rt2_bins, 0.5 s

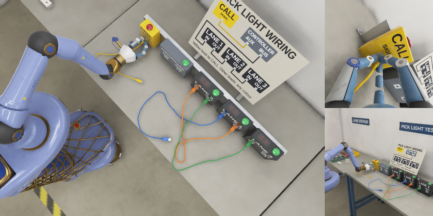R 721 9 53, 98 6 -20, 15 -85 51, 5, tips 0 -12 146, 6 3 143, -11 8 145. Base. Camera 427 -451 1143, 11 13 -98, 72 -69 -1

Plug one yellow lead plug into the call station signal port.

0 131 128 129 128 128 128 233 128 128 128 127 129 127 128 128 128 128 128 128
